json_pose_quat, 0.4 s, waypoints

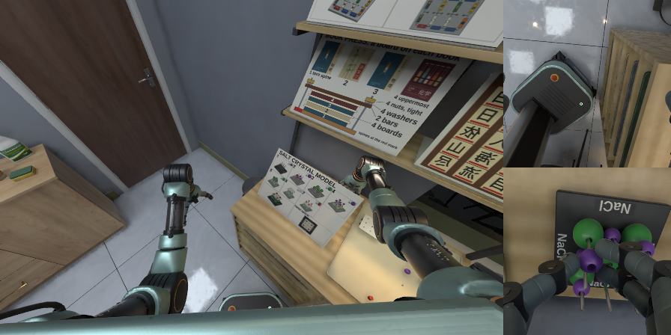R 581 -504 881, 9 -2 -100, 57 82 4, 12, tips 0 -14 145, 12 15 147, -12 15 147. L 475 213 966, 0 0 -100, 73 -68 0, 126, tips 0 75 145, 12 -74 147, -12 -74 147. Base. Camera 133 -5 1619, 65 -3 -76, -4 -100 0
{"right": {"position": [0.581, -0.504, 0.881], "rotation": [0.046, 0.297, 0.954, 0.004], "gripper": 0.012, "thumb": [0.000, -0.014, 0.145], "index": [0.012, 0.015, 0.147], "middle": [-0.012, 0.015, 0.147]}, "left": {"position": [0.475, 0.213, 0.966], "rotation": [0.000, 0.917, 0.398, -0.001], "gripper": 0.126, "thumb": [0.000, 0.075, 0.145], "index": [0.012, -0.074, 0.147], "middle": [-0.012, -0.074, 0.147]}, "base": [0.000, 0.000, 0.000]}

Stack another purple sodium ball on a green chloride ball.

{"right": {"position": [0.580, -0.504, 0.881], "rotation": [0.046, 0.297, 0.954, 0.003], "gripper": 0.019, "thumb": [0.000, -0.018, 0.146], "index": [0.012, 0.019, 0.147], "middle": [-0.012, 0.020, 0.147]}}
